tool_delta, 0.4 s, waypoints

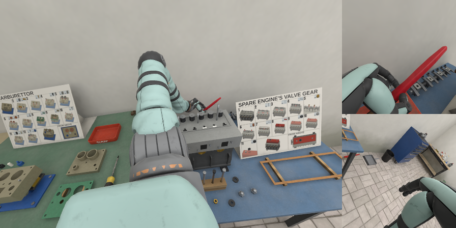R 444 291 -336, 0 100 0, 92 0 39, 81, tips 13 -10 103, 18 89 104, 3 90 105. L 142 512 608, 75 62 -21, -19 -10 -98, 4, tips 17 -27 90, 15 -49 90, 5 -38 52. Base. Head 80 39. Camera 1365, -9 64 77, 99 14 0

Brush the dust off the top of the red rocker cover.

R500501500500500500500t500500500i500500500m500500500 L540489563492504506496t502482490i504517489m500500500 B500500500
